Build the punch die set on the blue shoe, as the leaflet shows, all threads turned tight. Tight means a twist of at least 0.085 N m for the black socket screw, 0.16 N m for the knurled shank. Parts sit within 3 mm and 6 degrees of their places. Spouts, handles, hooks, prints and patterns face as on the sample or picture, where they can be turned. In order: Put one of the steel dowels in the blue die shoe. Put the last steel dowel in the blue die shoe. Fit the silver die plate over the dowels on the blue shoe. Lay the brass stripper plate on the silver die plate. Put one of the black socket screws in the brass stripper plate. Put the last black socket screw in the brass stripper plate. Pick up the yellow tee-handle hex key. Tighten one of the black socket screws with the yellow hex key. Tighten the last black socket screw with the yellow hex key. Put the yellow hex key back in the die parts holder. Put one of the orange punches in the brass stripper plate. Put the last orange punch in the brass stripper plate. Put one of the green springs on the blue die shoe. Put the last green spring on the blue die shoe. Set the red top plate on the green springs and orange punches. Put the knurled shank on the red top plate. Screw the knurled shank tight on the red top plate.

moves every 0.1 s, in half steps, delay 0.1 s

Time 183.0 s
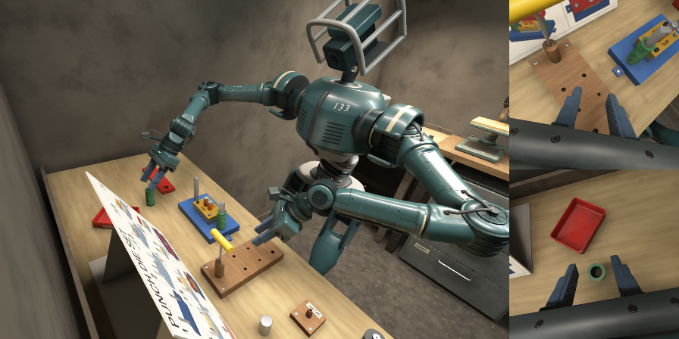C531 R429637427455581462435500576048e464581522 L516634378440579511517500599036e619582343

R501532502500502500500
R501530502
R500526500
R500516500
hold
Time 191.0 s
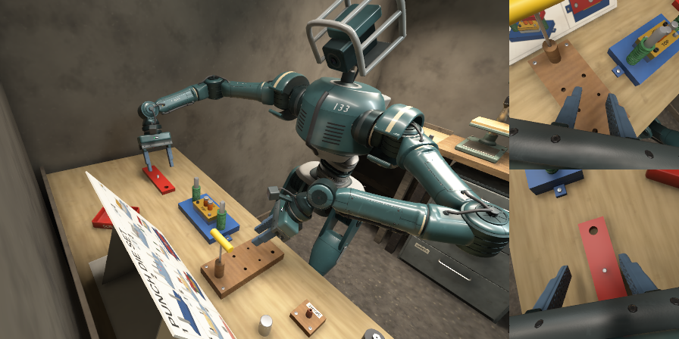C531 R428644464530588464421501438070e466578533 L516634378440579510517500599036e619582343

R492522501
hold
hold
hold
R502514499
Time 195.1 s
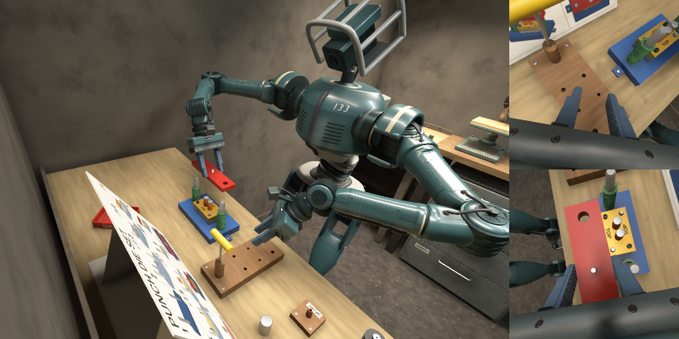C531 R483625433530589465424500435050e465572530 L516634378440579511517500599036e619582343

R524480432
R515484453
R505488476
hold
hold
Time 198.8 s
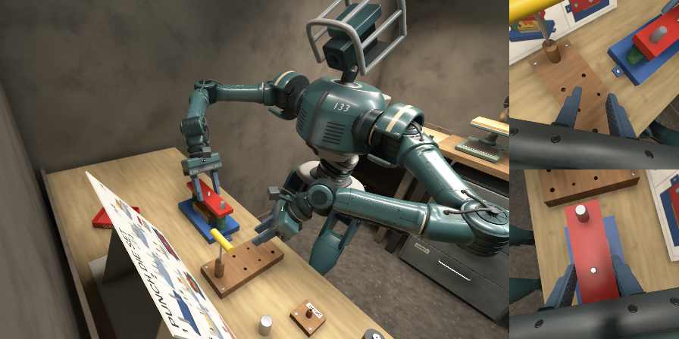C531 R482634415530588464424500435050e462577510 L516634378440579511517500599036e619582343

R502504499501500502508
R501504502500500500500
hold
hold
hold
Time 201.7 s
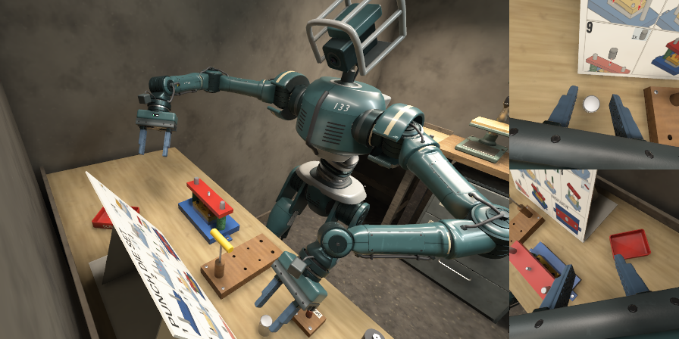C531 R436607424502579439400500497058e464569528 L521642329445577469450499587047e626584344

hold
hold
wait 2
L500514500
L499528498
L500538500
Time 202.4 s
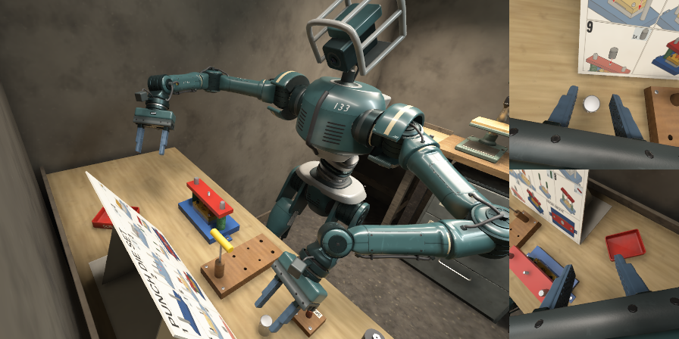C531 R435606425500578438400500500058e464569528 L521643329445577469450500587047e626584344

L498536501
L498534501
L499528498
L500518500
L500506500
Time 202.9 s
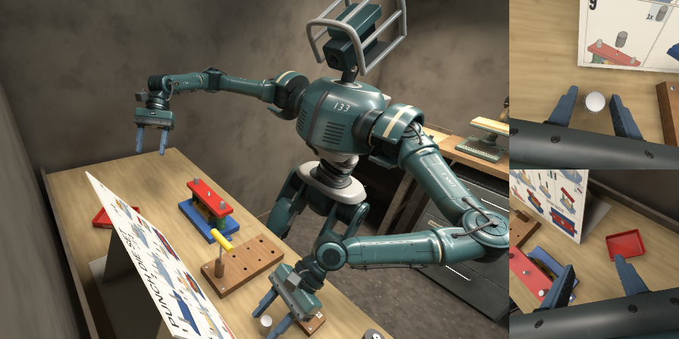C531 R435606425500578438400500500058e464569528 L521653329445577469450499587047e624588345

hold
hold
L500500500500500500460
L500500500500500500460
L500500500500500500460
L500500500500500500466
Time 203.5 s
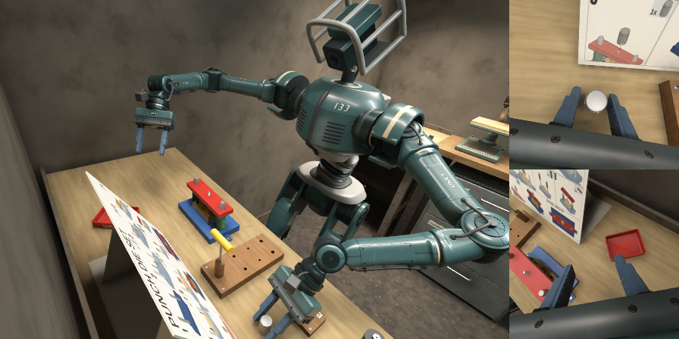C531 R435606425500578438400500500058e464569528 L521653329445577469450500587035e624588345

hold
hold
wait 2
L501480502
L498458505
L491432515
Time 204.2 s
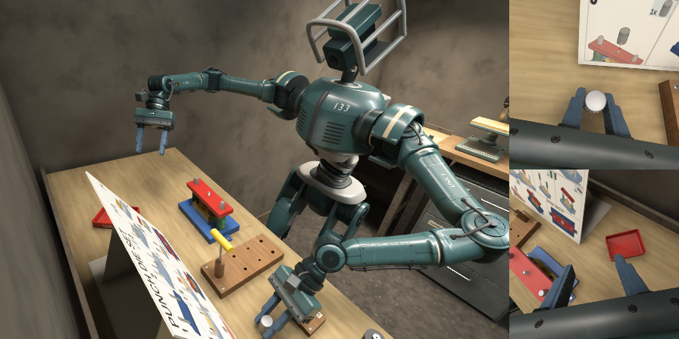C531 R435606425500578438400500500058e464569528 L521652329445577469450499587026e624588345

L485422532500504500500e495472493
L474428552500506500500e482476492
L464444571500508500500e467490494
L456460583500510500500e455498495
L454472588500510500500e446502496
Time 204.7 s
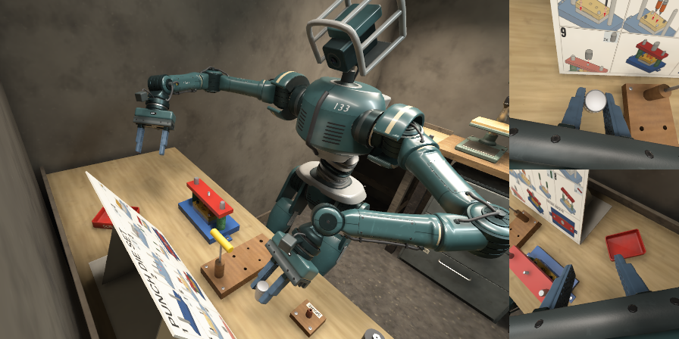C531 R435606425500578438400500500058e464569528 L516635340444577471454500589026e621583343

L455478590500510500500e439504499
L455476590501512502500e436502502
L454476588501512502500
L455476590500512500500
L455476590500510500500
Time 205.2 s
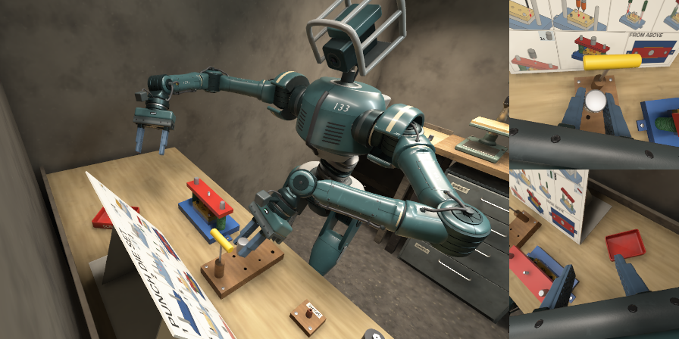C531 R435606425500578438400500500058e464569528 L504628363441577477463499593026e605584343

L455476590500510500500
L454476588500510500500e420494522
L454476588500512500500e420490526
L455476590501512502500e422492532
L455478590501510502500e424490535
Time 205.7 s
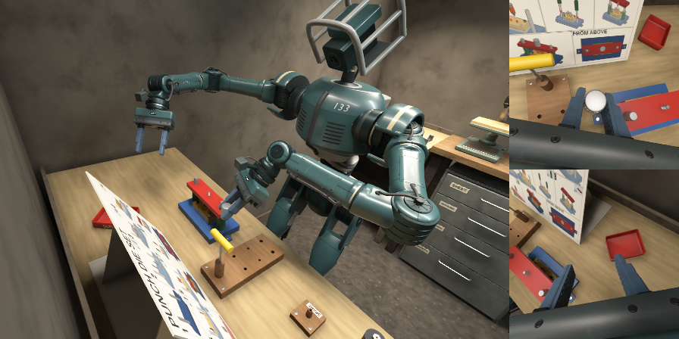C531 R435606425500578438400500500058e464569528 L492622387439577482472500596026e584583349

L454476588500510500500e422488543
L456480587500510500500
L460496581500510500500
L465518568500508500500
L480534541501506502500
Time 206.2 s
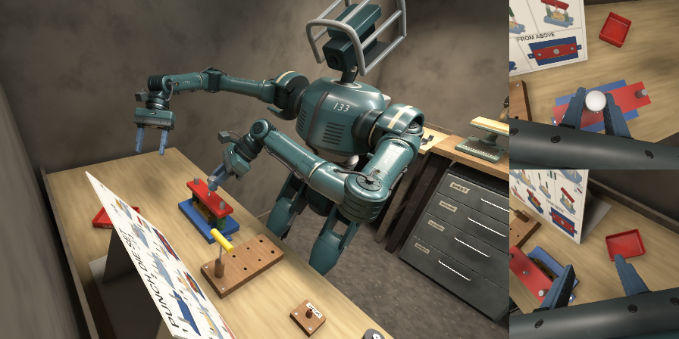C531 R435606425500578438400500500058e464569528 L480617411437577488481499598026e564581360

L493536516
L501522502
L500506500
L500500500
hold
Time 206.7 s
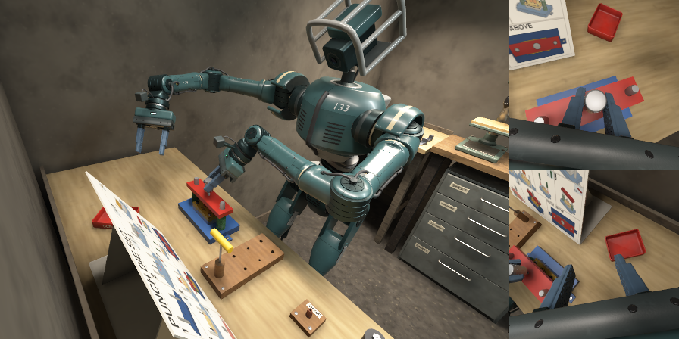C531 R435606425500578438400500500058e464569528 L477624416436577490483499599026e561585364

hold
L500504500499500498500
L500508500
L500512500
L500512500
L500512500
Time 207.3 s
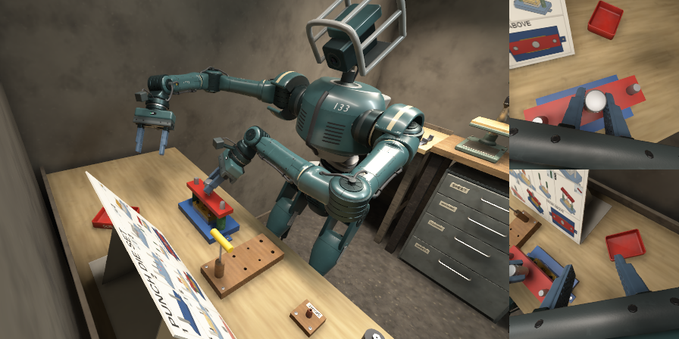C531 R435606425500578438400500500058e464569528 L477625417437577490484499599026e561586364

L500510500
hold
hold
L500504500500498500511
hold
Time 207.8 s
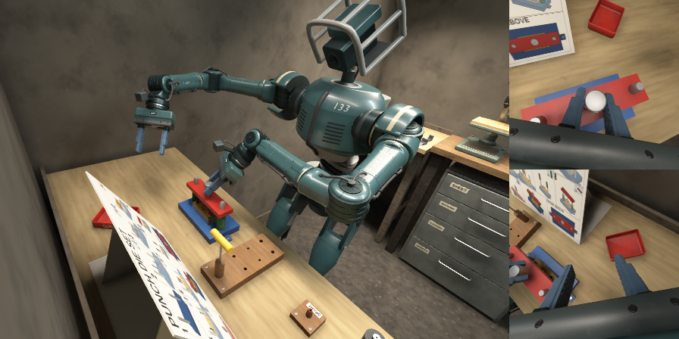C531 R435606425500578438400500500058e464569528 L477627417437577490483499599026e561587364

hold
hold
hold
L502500499502498495500
L502500499504492490500
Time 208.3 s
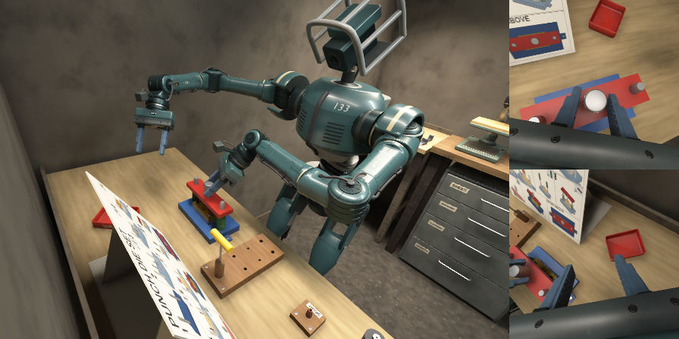C531 R435606425500578438400500500058e464569528 L477628417437577489482499598037e561587365

L502500499508488484500
L502502499511484478500
L502502499512482476500
L503502501511480474500
L503502501511480474500
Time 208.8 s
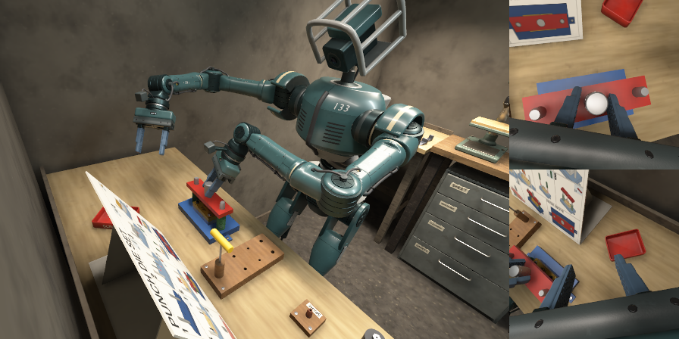C531 R435606425500578438400500500058e464569528 L478628416454588489469496595037e557586368

L503500501511480474500
L504500500512480476500
L504500500512480476500
L503502501512482476500
L503500503512482476500
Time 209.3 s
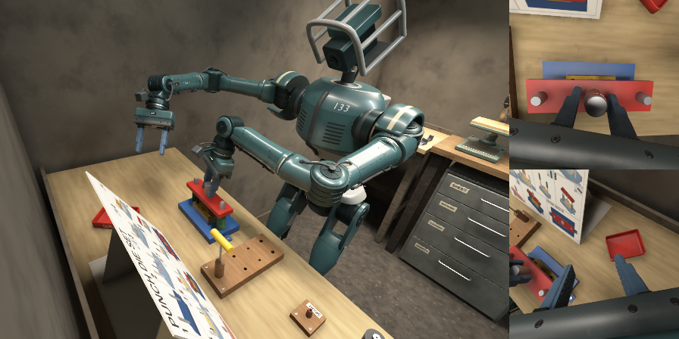C531 R435606425500578438400500500058e464569528 L479628416478597493451496587037e551585374

L503500501512482476500
L503498501510482477500
L503498501508486482500
L503498501506492489500
L500500500502496495500
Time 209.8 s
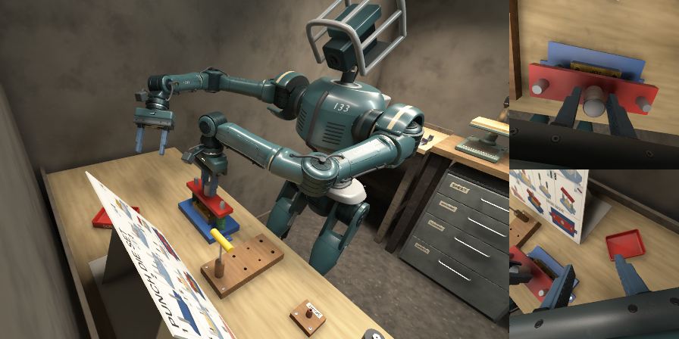C531 R435606425500578438400500500058e464569528 L480628417499600501438499579037e546583381

hold
hold
hold
L500500500500462500497
L500500500500422500500
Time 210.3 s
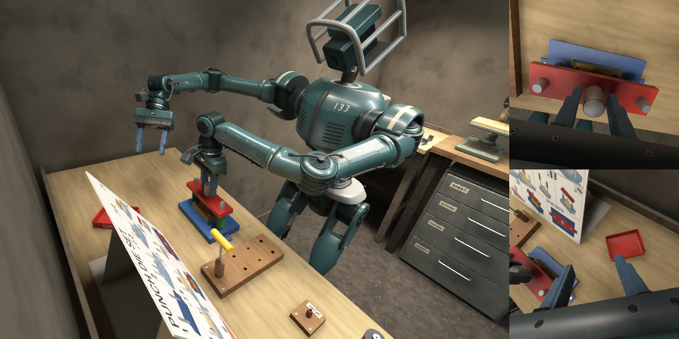C531 R435606425500578438400500500058e464569528 L480628417500600500435500576037e546583382

L500500500501406502500
L500500500501406502500
L500500500502406499500
L500500500502406499500
L500502500500406500500
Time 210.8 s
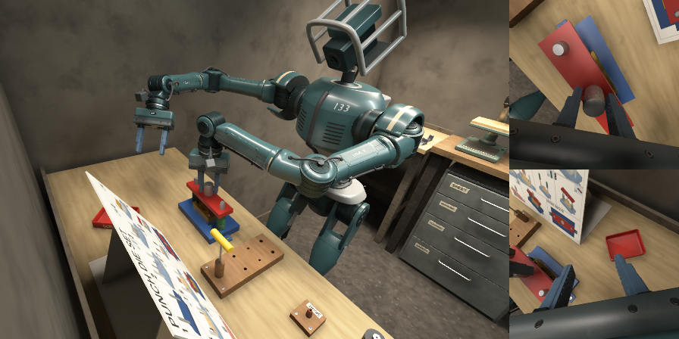C531 R435606425500578438400500500058e464569528 L480628417500600501400500501034e546585383

L500500500500406500500
L500500500500406500500
L500500500500420500466
L500500500500490500500
L500500500500566500500
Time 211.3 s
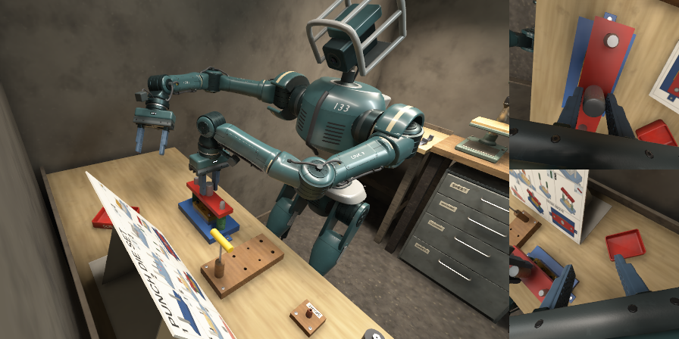C531 R435606425500578438400500500058e464569528 L480628417500600501423500436027e546587384

L499500498500604500500
L499500498500612500500
L499500498498612501500
L499500498498612501500
L499500498498612501500
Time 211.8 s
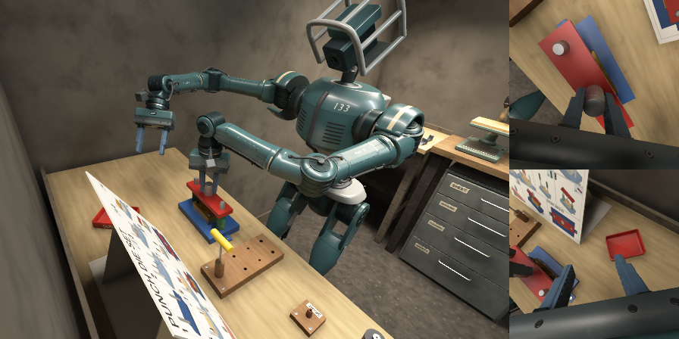C531 R435606425500578438400500500058e464569528 L480628417500600501405500530026e546583382

L499500498498612501500e499494498
L499500498498612501500
L499500498498612501500
L499500498498612501500
L499500498498612501500
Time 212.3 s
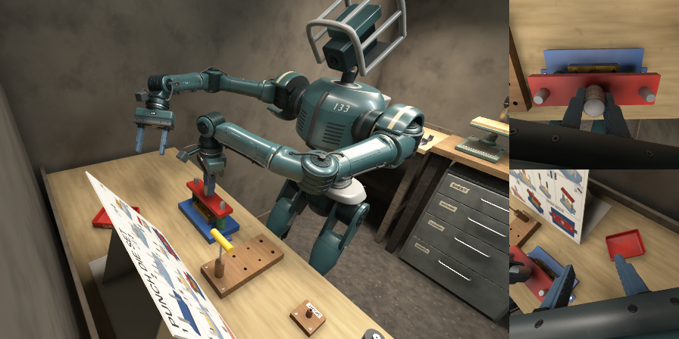C531 R435606425500578438400500500058e464569528 L480628417500600501477499597026e546581381

L499500498498612501500
L499500498498612501500
L497500499497612499500
L497500499497612499500
L498500501498612501500
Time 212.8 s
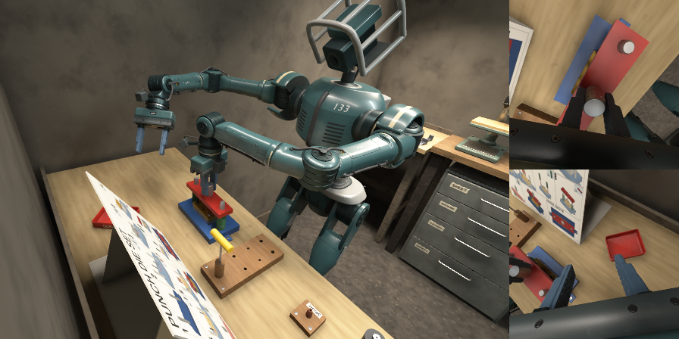C531 R435606425500578438400500500058e464569528 L480628417501600500564499577026e546579381

L500500500499612503500
L500500500499612503500
L500500500498612501500
L498500501498612501500
L500500500498612501500e498502501
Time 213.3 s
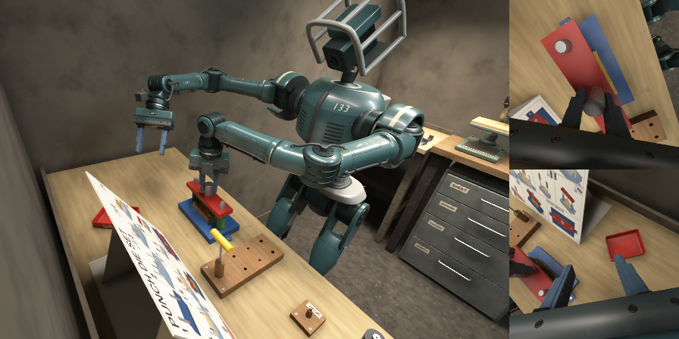C531 R435606425500578438400500500058e464569528 L480628417500600500599500485026e546576380

L500500500500612500500
L500500500500612500500
L500500500498612501500
L500500500498612501500
L500500500500612500500
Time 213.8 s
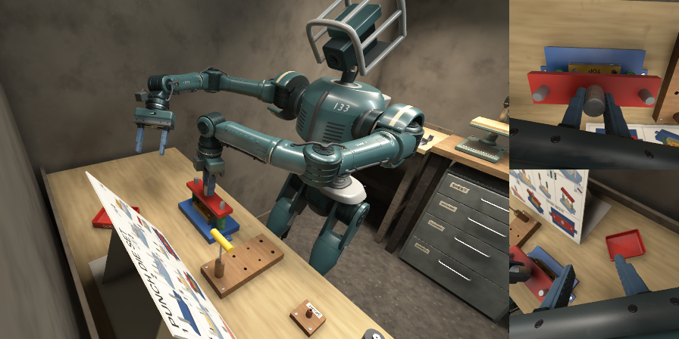C531 R435606425500578438400500500058e464569528 L480629417499600500529501404026e546575380

L500500500499606498500
L500500500500566500500
L500500500500524500500
hold
hold
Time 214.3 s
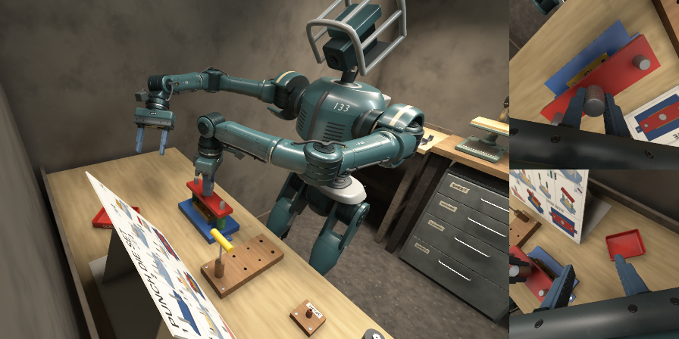C531 R435606425500578438400500500058e464569528 L480629417499600501479501402026e546575380

L500500500500454500510
L500500500500410500508
L500500500500390500500
L500500500500388500500
L500500500500388500500e501510502
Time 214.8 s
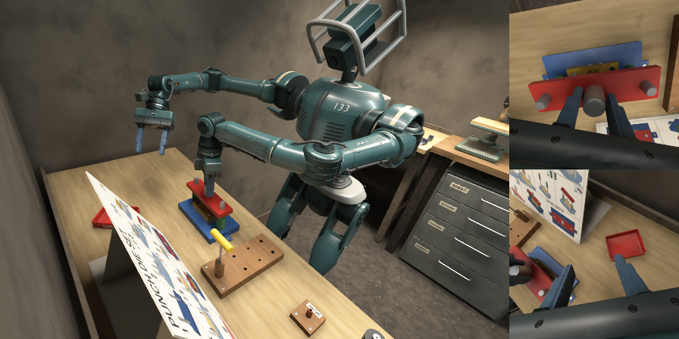C531 R435606425500578438400500500058e464569528 L480629417499600500540500408034e546575380

L500500500500390500500
L500500500503390501500
L500500500503388501500
L501500497500388500500
L500500500500388500500
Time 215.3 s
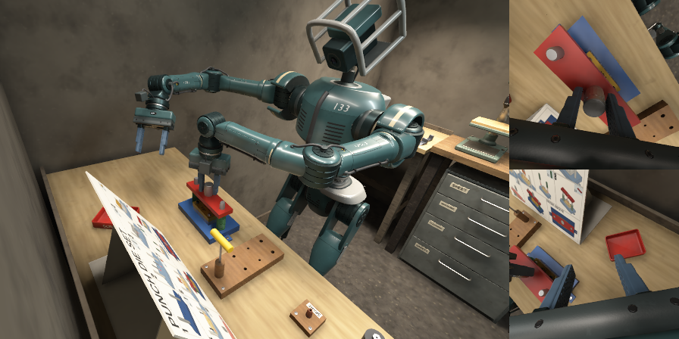C531 R435606425500578438400500500058e464569528 L480629417500600500599500487034e546577380

L500500500501388502500
L500500500501388502500
L500500500502390499500e500516504
L500500500502390499500
L500500500500388500500
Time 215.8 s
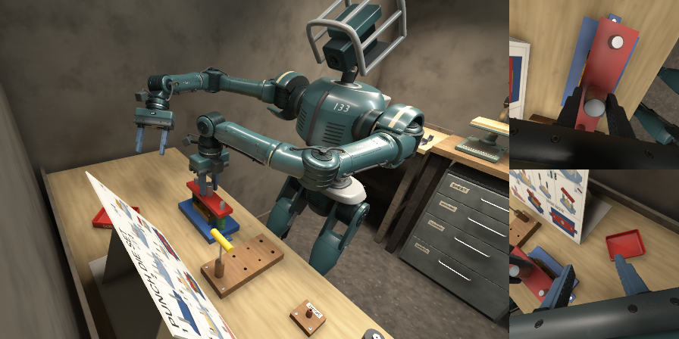C531 R435606425500578438400500500058e464569528 L480629417500600500563500578034e546579381

L500500500500388500500
L501500502501390502500
L500500500501390502500
L500500500500388500500
L500502500502388499500
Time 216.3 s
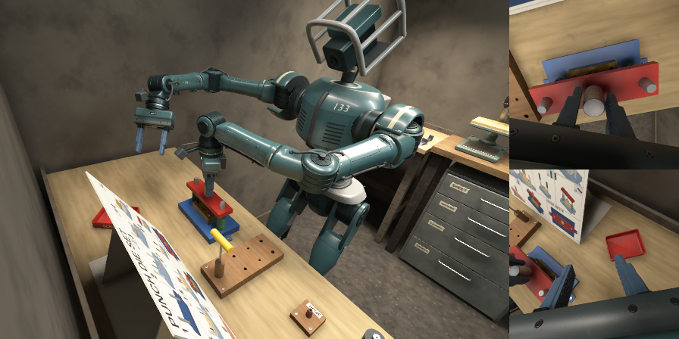C531 R435606425500578438400500500058e464569528 L480628417500600500466500594034e546581381

L500500500502390499500
L500500500500388500500
L500500500500388500500e500518506
L501500502501388502500
L500500500500390500500
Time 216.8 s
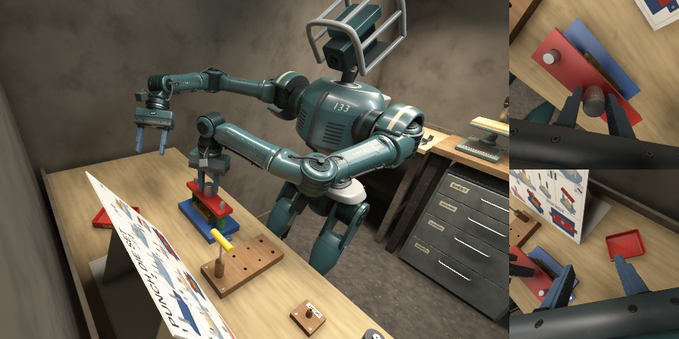C531 R435606425500578438400500500058e464569528 L480628417500600501402500519034e546584382

L500500500500390500500
L500500500500390500500
L500500500501404502466
L500502500500480500500
L500500500500562500500
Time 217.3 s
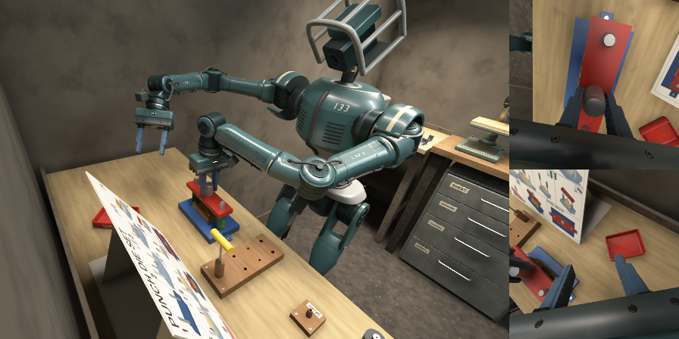C531 R435606425500578438400500500058e464569528 L480628417499600501421500439027e546587383

L500500500499604498500
L500500500499612498500
L500500500500612500500
L499500498500612500500
L499500498498612501500
